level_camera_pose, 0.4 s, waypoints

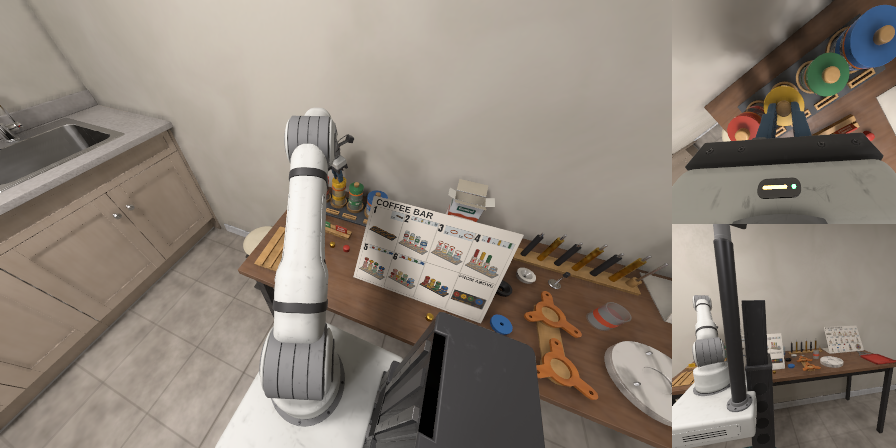R 10 600 826, 20 97 16, 59 0 -81, 20. Base. Head -66 47. Camera 757, 0 73 68, 100 0 0
R503650457520597516559500419020 B500500500 E500500

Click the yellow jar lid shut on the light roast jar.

R503654456521597516559500419000
